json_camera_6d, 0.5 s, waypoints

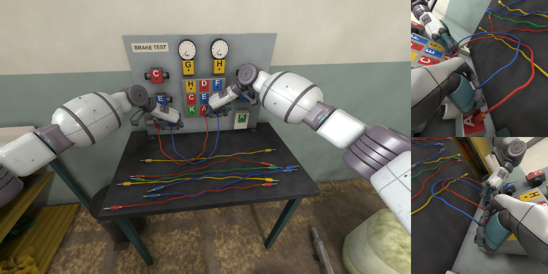R 55 -103 809, -4 47 88, -99 7 -9, 0, tips 25 45 132, 28 68 134, 9 54 86. L -167 -42 826, -5 46 89, -99 7 -9, 0, tips 27 -45 132, 28 -68 134, 9 -53 85. Base. Head -3 38. Camera 557, 0 -79 -62
{"right": {"position": [0.055, -0.103, 0.809], "rotation": [0.104, 0.880, -0.463, -0.994, 0.071, -0.088], "gripper": 0.000, "thumb": [0.025, 0.045, 0.132], "index": [0.028, 0.068, 0.134], "middle": [0.009, 0.054, 0.086]}, "left": {"position": [-0.167, -0.042, 0.826], "rotation": [0.102, 0.885, -0.455, -0.994, 0.067, -0.092], "gripper": 0.000, "thumb": [0.027, -0.045, 0.132], "index": [0.028, -0.068, 0.134], "middle": [0.009, -0.053, 0.085]}, "base": [0.000, 0.000, 0.000], "head": [-0.044, 0.665]}

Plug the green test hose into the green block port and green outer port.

{"right": {"position": [0.065, -0.077, 0.728], "rotation": [0.102, 0.880, -0.464, -0.994, 0.067, -0.091], "gripper": 0.010, "thumb": [0.024, 0.037, 0.134], "index": [0.026, 0.080, 0.135], "middle": [0.008, 0.055, 0.093]}, "left": {"position": [-0.157, -0.033, 0.782], "rotation": [0.104, 0.874, -0.475, -0.994, 0.069, -0.090], "gripper": 0.010, "thumb": [0.024, -0.036, 0.133], "index": [0.026, -0.080, 0.135], "middle": [0.009, -0.054, 0.093]}, "base": [0.000, 0.000, 0.000], "head": [-0.044, 0.664]}
